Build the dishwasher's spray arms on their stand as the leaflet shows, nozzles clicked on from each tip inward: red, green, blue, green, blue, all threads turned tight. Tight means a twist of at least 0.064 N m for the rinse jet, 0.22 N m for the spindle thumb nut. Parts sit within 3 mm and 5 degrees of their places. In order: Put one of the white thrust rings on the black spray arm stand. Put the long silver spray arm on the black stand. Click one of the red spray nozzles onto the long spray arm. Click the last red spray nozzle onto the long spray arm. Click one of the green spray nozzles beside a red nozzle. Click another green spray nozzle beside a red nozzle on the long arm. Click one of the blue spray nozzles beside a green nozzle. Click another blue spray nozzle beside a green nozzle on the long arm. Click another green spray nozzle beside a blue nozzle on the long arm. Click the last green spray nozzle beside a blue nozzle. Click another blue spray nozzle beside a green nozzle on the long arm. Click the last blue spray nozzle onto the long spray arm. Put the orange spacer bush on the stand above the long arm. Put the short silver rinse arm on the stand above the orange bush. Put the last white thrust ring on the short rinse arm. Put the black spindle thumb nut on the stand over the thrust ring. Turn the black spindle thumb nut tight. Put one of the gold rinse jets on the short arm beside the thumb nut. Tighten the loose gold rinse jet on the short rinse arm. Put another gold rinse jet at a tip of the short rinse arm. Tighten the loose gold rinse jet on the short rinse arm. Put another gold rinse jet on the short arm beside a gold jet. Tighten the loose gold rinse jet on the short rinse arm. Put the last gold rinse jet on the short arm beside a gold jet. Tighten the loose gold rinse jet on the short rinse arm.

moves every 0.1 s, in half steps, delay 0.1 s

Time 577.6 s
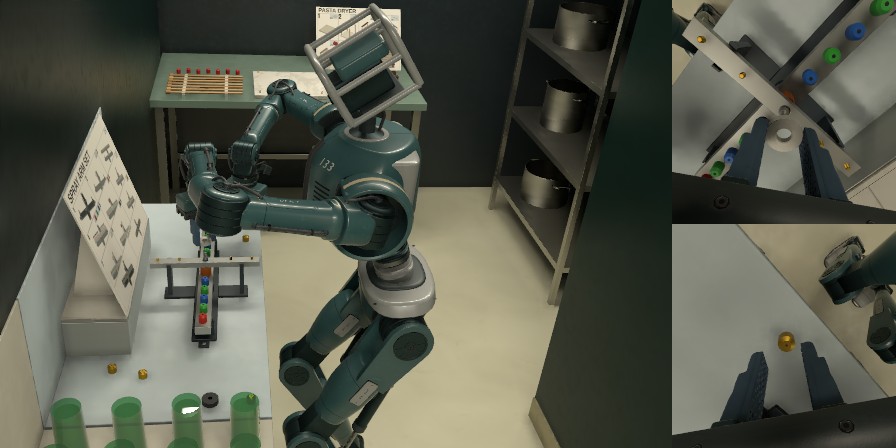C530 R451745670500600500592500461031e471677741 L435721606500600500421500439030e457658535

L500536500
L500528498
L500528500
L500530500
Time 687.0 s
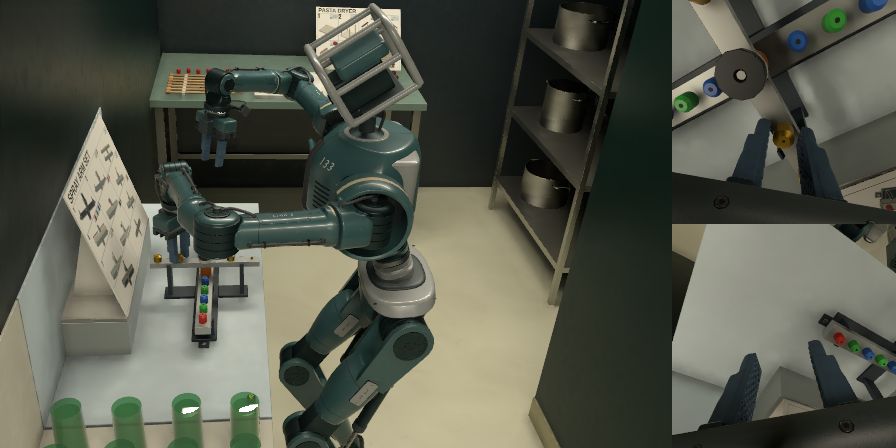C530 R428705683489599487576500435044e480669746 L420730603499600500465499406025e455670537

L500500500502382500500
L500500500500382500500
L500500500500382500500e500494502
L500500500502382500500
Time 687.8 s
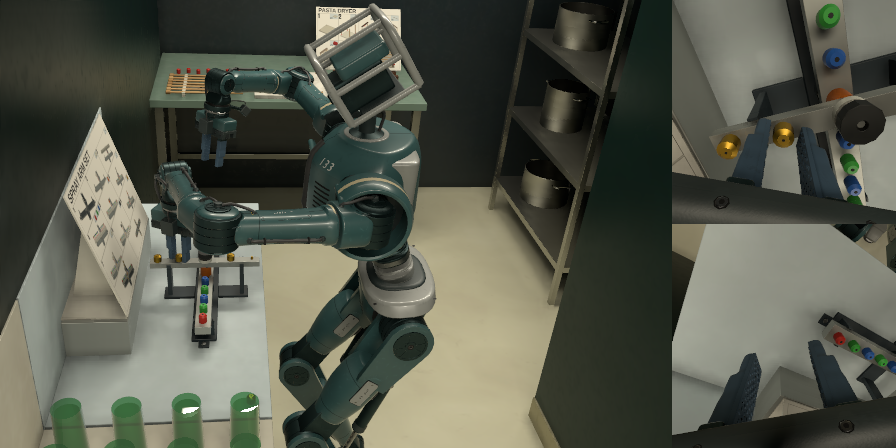C530 R428705683489599487576500435044e480669746 L420730603499600500599501486025e455668537

L500500500500430500500
hold
hold
hold
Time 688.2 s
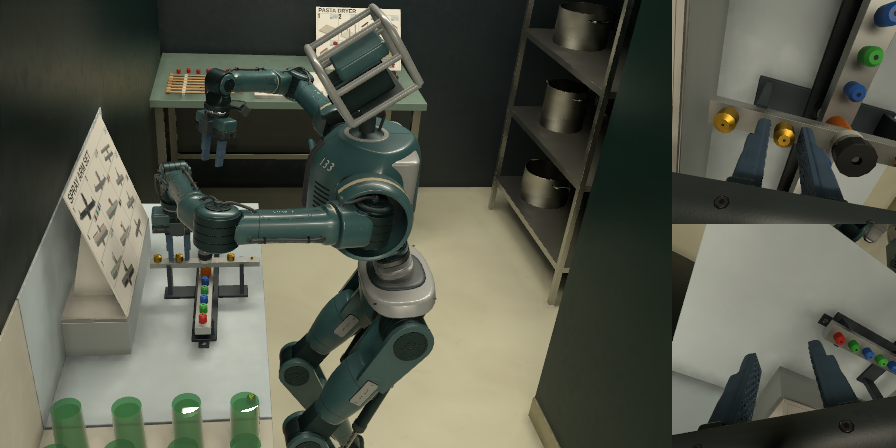C530 R428705683489599487576500435044e480669746 L420730603499600500599501517025e455668537

L500500500500550500487
L500500500500600500500e500500500
L500502498500616500500
L500500500500618500500
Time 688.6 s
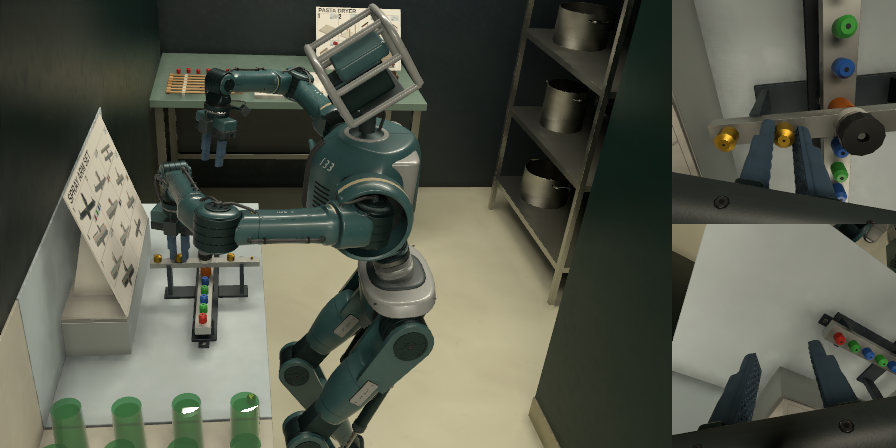C530 R428705683489599487576500435044e480669746 L420730603499600500591501459017e455668537

L500500500500618500500e500504498
L500500500500618500500
L500500500500620500500
L500500500500620500500e500502500
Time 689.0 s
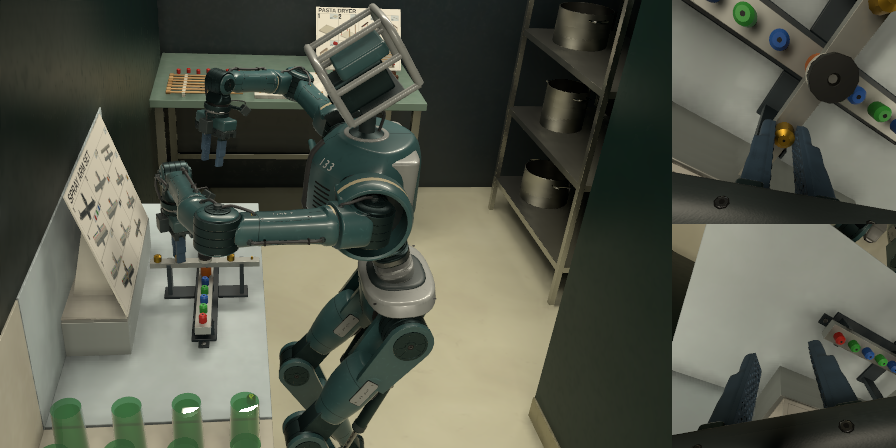C530 R428705683489599487576500435044e480669746 L420730603499600500525501403017e455670537

L500500500500618500500
L500500500500618500500
L500500500500618500500e500500500
L500500500500618502500
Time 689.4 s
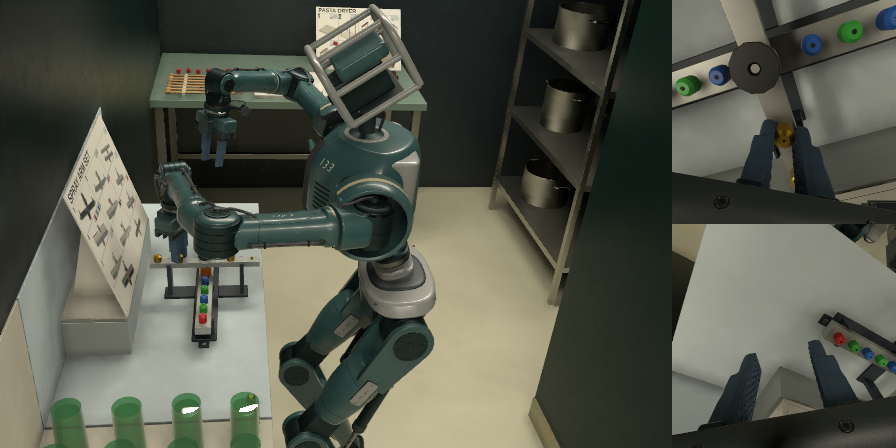C530 R428705683489599487576500435044e480669746 L420730603499600501441500419017e455670537

L500500500500620502500
L500500500498620500500
L500500500498618500500e500498502
L500500500500618500500
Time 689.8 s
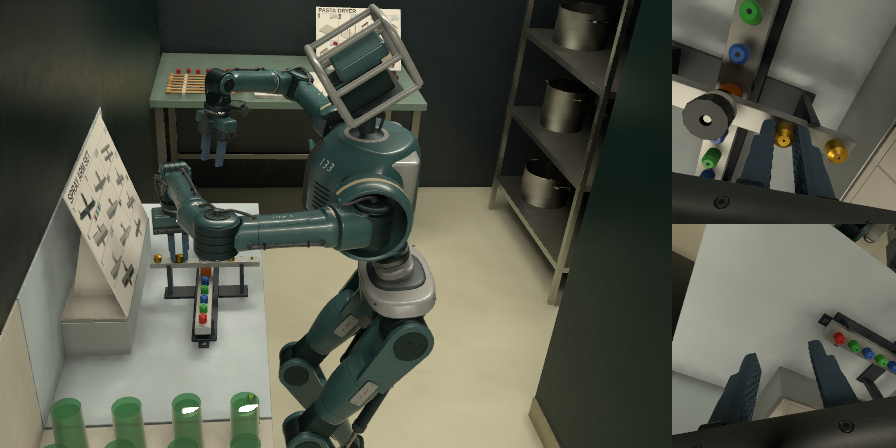C530 R428705683489599487576500435044e480669746 L420730603499600500400499496017e455671537

L500500500500620500500
L500500500500620500500
L500500500500618500500e500502500
L500500500500618500500
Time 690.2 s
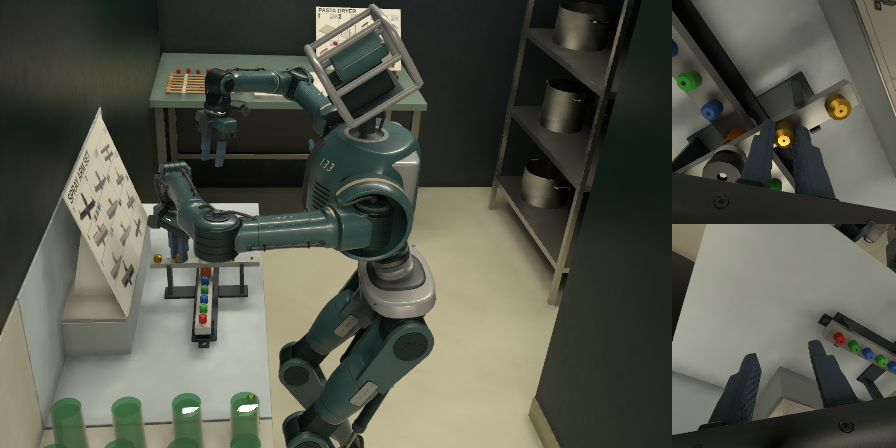C530 R428705683489599487576500435044e480669746 L420730603499600500434499575017e454672537

L500500500500618500500e500500500
L500500500500618500500
L500500500500618500500e500500500
L500500500500620500500
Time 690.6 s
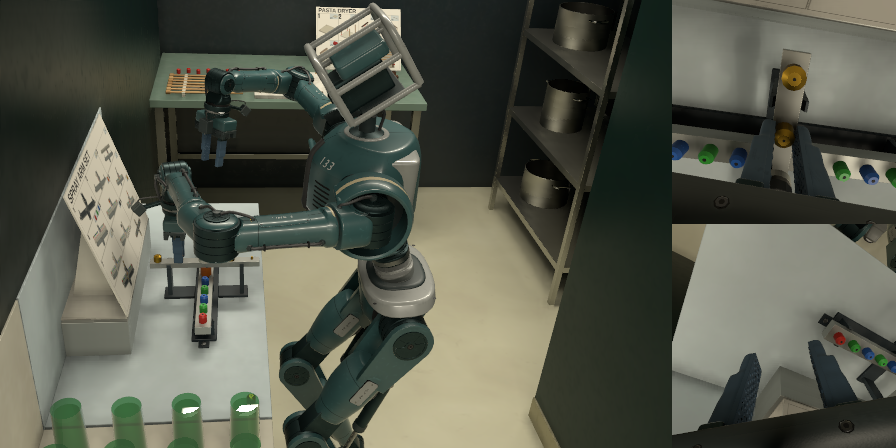C530 R428705683489599487576500435044e480669746 L420730603499600500517500599017e454673537

L500500500500620500500
Re502500500 L500500500500610500500e500498498
L500500500500568500500
L500500500500524500500
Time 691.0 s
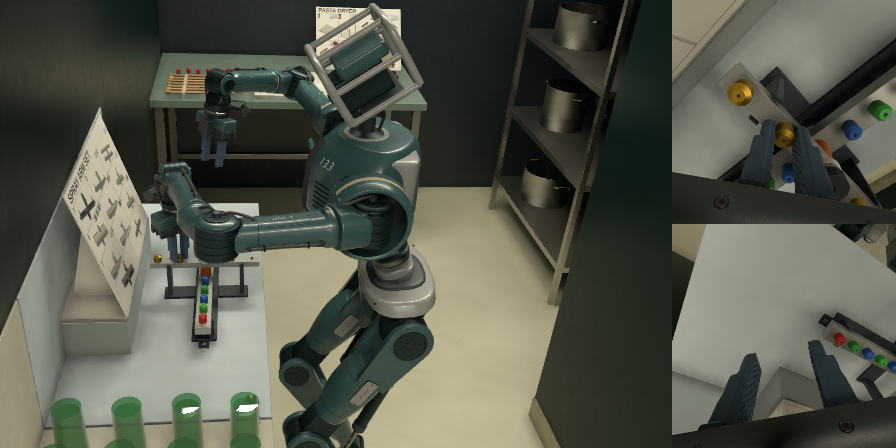C530 R428705683489599487576500435044e480668746 L420730603499600500579501561017e454673537

hold
hold
L500500500500452500510
L500500500500406500508
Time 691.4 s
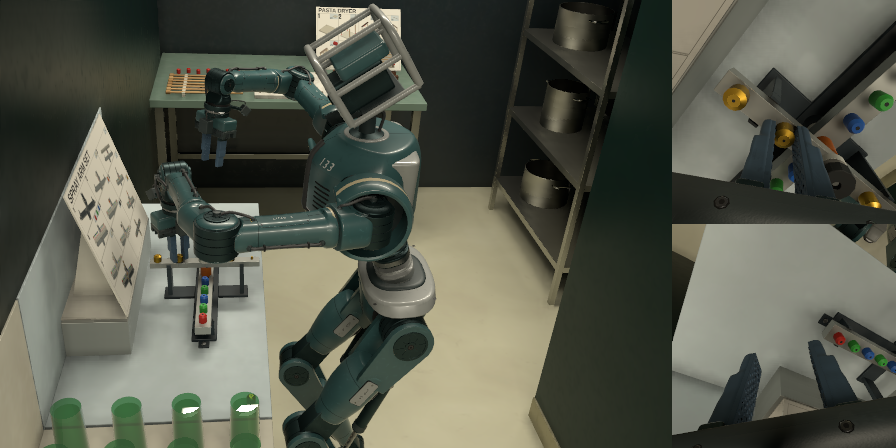C530 R428705683489599487576500435044e480668746 L420730603499600500571501570020e454673537

L500500500500388500500e500498500
L500500500500386500500
L500500500500386500500
L500500498500386500500e500496500
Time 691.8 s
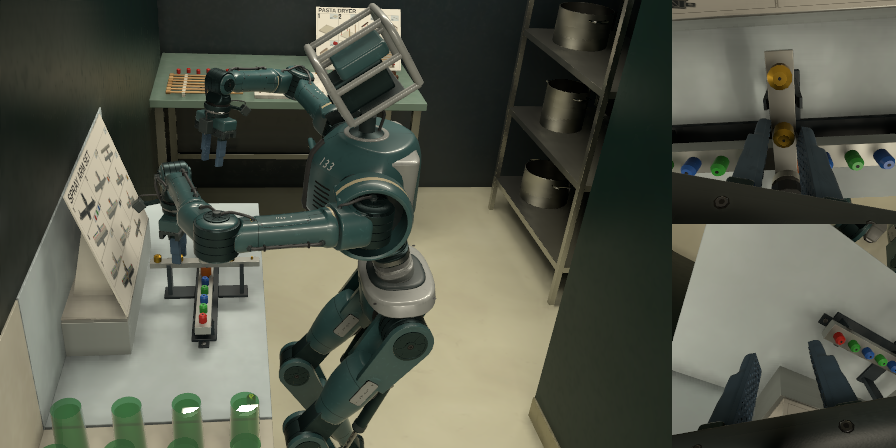C530 R428705683489599487576500435044e480668746 L420730603499600500494500600025e454673537

L500500500500386500500
L500500500500386500500
L500500500500388500500e500492502
L500500500500388500500
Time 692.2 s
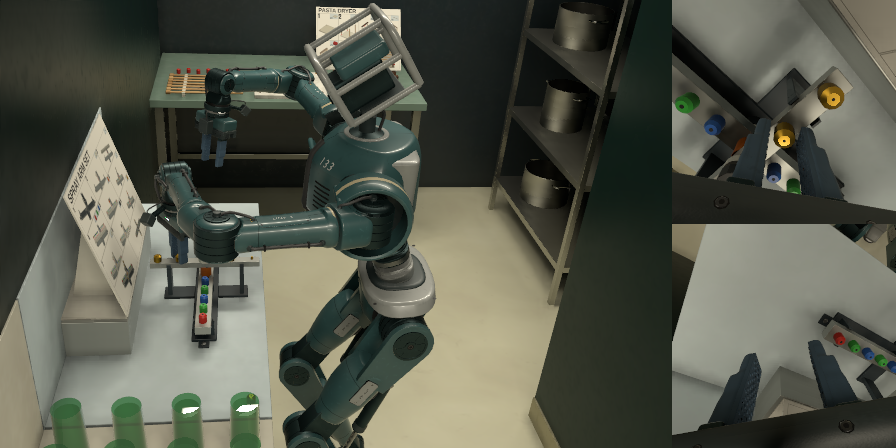C530 R428705683489599487576500435044e480668746 L420730603499600500421499561025e455672536

L502500500500386500500
L500500500500386500500
L500500500500386500500e500494502
L500500500500386500500
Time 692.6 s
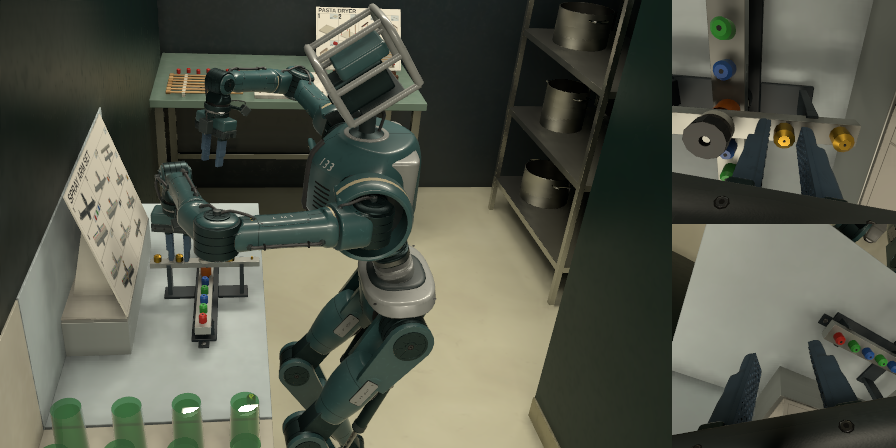C530 R428705683489599487576500435044e480668746 L420730603499600500402499480025e455671537

L500500500500386500500
L500500500500386500500e500494502
L500500500502386500500
L500500500502388500500
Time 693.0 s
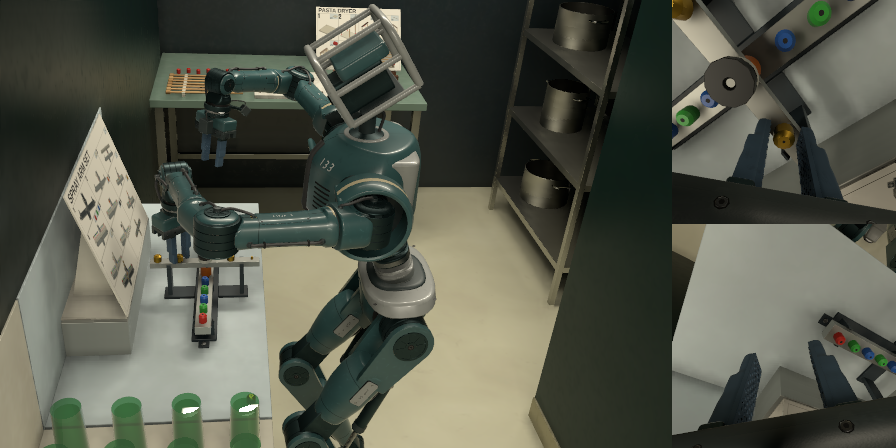C530 R428705683489599487576500435044e480668746 L420730603498600500451499413025e455670537

L500500500500388500500e500496502
L500500500500386500500
L500500500500386500500
L500500500502386500500e500496500
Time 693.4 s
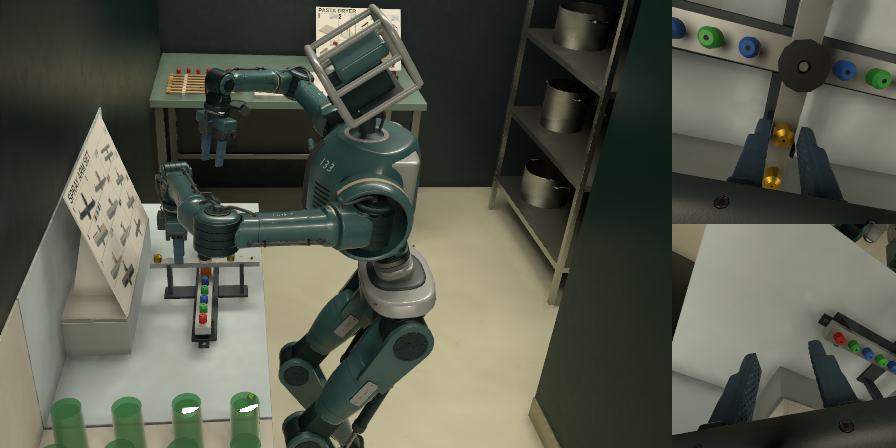C530 R428705683489599487576500435044e480668746 L420730603498600500533500406025e455670537

L500500500502386500500
L500500500500394500500e500494502
L500500500500434498500
hold
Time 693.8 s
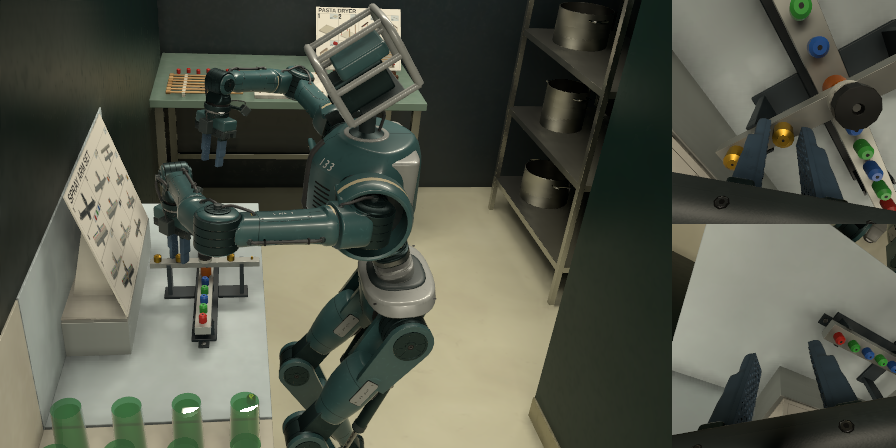C530 R428705683489599487576500435044e480668746 L420730603499600500587501450025e455669537

L500500500500496500500
hold
L500500500
L500500500500508500488
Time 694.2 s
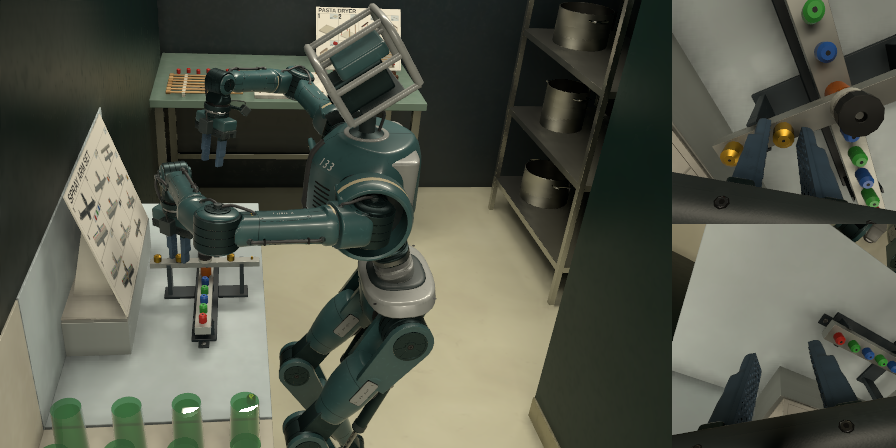C530 R428705683489599487576500435044e480668746 L420730603499600500588501452025e455669537

L500500500500546500500
L500500500500588500500e500502500
L500500500500606500500
L500500500500610500500
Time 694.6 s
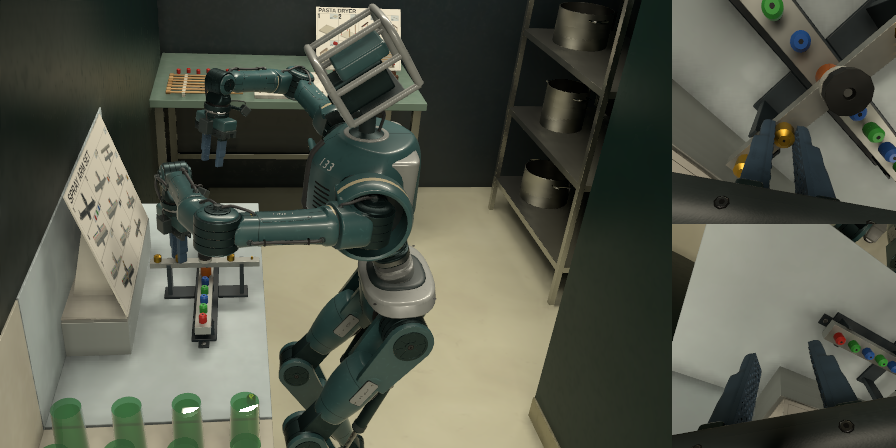C530 R428705683489599487576500435044e480668746 L420730603499600500550501413017e455670537

L500500500500610500495e500500500
L500500500500610500500
L500500500500610500500
L500500500500610500500e500502500
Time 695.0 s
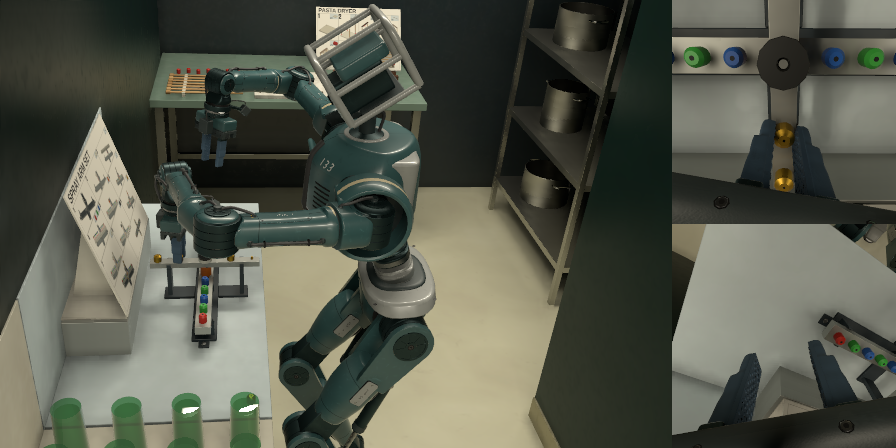C530 R428705683489599487576500435044e480668746 L420730603499600500470500405017e455671537

L500500500500610500500
L500500500500610500500
L500500500500610500500e500502500
L500500500500610500500
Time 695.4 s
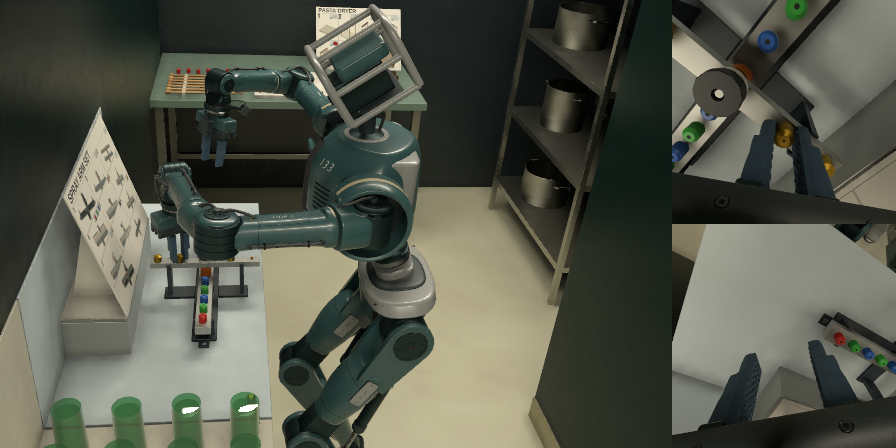C530 R428705683489599487576500435044e480668746 L420730603499600500409499458017e455671537

L500500500500610500500
L500500500500610502500e500500500
L500500500500610502500
L500500500500612500500
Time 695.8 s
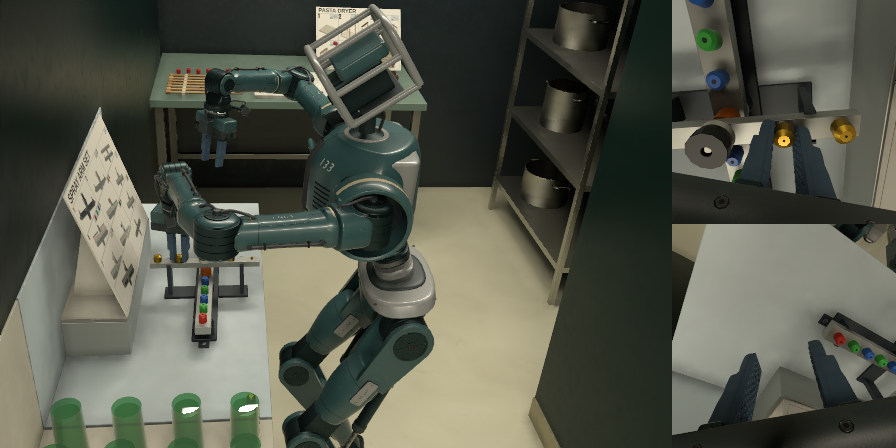C530 R428705683489599487576500435044e480669746 L420730603498600500407498538018e455672536

L500500500500612500500e500498500
L500500500500602500500
L502500500500564500500
L502500500500524500500
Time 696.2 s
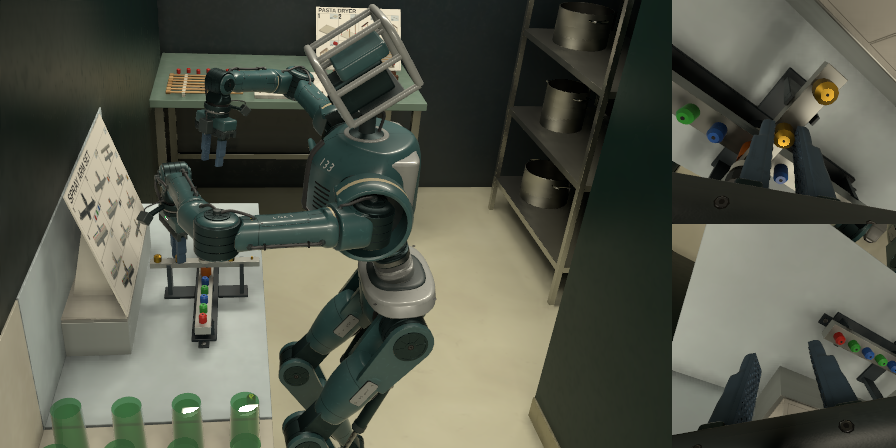C530 R428705683489599487576500435044e480668746 L420730603499600501452499588017e455672536

hold
hold
L500500500500544500500
L500500500500588500500
